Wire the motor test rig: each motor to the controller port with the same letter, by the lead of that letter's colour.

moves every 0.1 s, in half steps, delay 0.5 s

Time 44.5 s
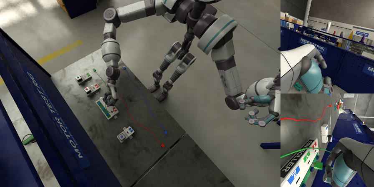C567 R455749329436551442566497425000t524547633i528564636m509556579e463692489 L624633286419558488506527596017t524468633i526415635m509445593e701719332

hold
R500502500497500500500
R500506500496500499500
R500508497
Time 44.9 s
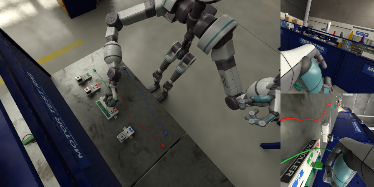C567 R456752329435548442564495424000t524547633i528564636m509556578e466699490 L624633286419558488506527596017t524468633i526415635m509445593e701719332

R496504492
R497504495497500497500
R500506500494500495500
R499506504492500494500
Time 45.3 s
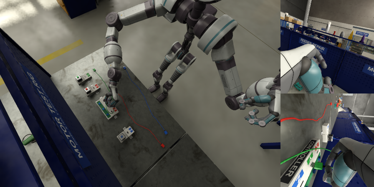C567 R456752329435548441564494424000t524547633i528564636m509556578e466700490 L624633286419558488506527596017t524468633i526415635m509445593e701719332

R499508507492500494500t502517491i503482488
Rt503520489i504480485
Rt504522487i505478483
Rt504525485i505476481
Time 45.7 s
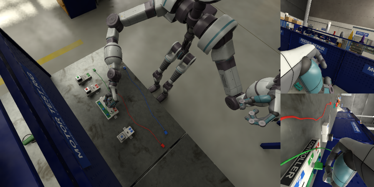C567 R455753327435547441564492424000t524547633i528564636m509556578e467703490 L624633286419558488506527596017t524468633i526415635m509445593e701719332

R500508500t505527482i507474478
Rt505527482i507473478
hold
R499506502
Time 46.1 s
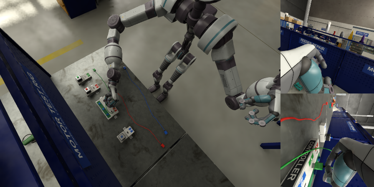C567 R455753328437547438564486424000t524548633i528564636m509556578e469707492 L624633286419558488506527596017t524468633i526415635m509445593e701719332

R500498500
R500490500497498500500
R500490497485492503500
R497494497475488506500t504524485i506476481
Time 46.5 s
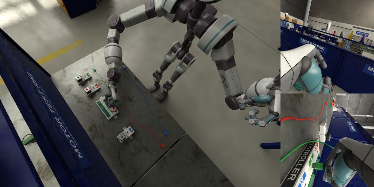C567 R455753328437547438564486424000t524549633i528563636m509556578e469707492 L624633286419558488506527596017t524468633i526415635m509445593e701719332

R499504502482490506500t503520488i505479484m500501498
R497502500492496504500i505480485m500501499
R500502497t503519488
R503508500t503516491i504483488
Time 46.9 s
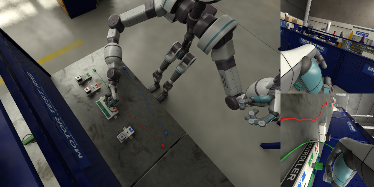C567 R455753328437547438564485425000t524549633i528563636m509556578e469706493 L624633286419558488506527596017t524468633i526415635m509445593e701719332

Rt502513493i503486490
hold
Rm500500501
hold
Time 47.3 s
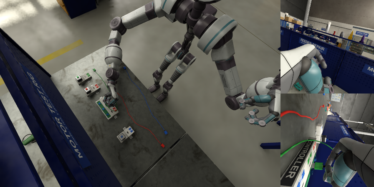C567 R455751328440537429569479431000t524549633i528563636m509556577e473714496 L624632286419558488506528596017t524468633i526415635m509445593e701719332

hold
R502502504506502499500
R502504510510502498500
R499504504507502498500t502515492i503484489m500499501
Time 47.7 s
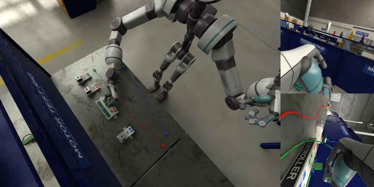C567 R455752328440537429569479431000t524548633i528563636m509557577e473715496 L624633286419558488506527596017t524468633i526415635m509445593e701719332

R497508497t502513493i503485490
R501508496498500496500
R500508500495500493500t502515492i503484489
R500510503492500494500t503517490i504482487
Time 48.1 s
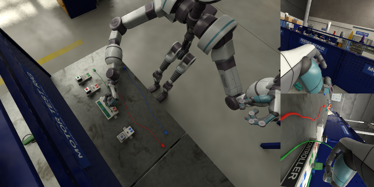C567 R455753328440540431568481430000t524548633i528563636m509557578e472713496 L624633286419558488506527596017t524468633i526415635m509445593e701719332

R498512506492500494500t504520488i505479485
Rt504523486i505477482
Rt504525484i506475480
Rt505527481i507473477
